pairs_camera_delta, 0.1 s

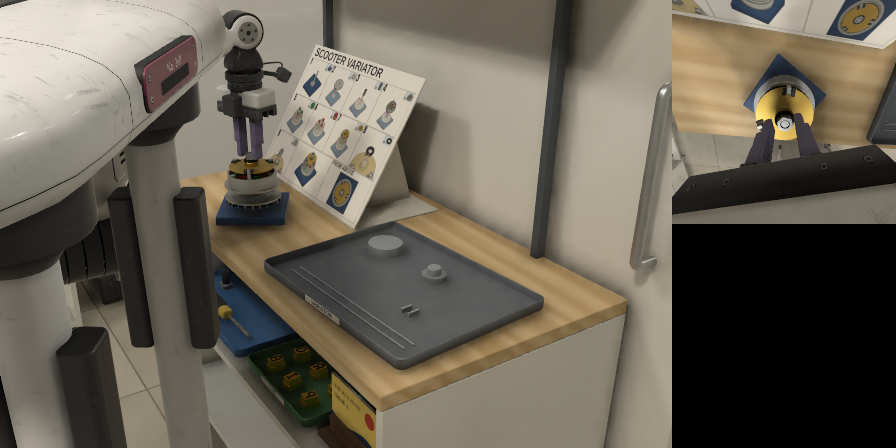R -163 -138 1392, 2 92 40, 77 24 -59, 28. Base. Camera 558, -1 -92 -40

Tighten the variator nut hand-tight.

position x=+1 y=+0 z=+0 rotation rx=-0.2 ry=-18.3 rz=-8.0 | base forward=+0 left=+0 turn_left=+0.0
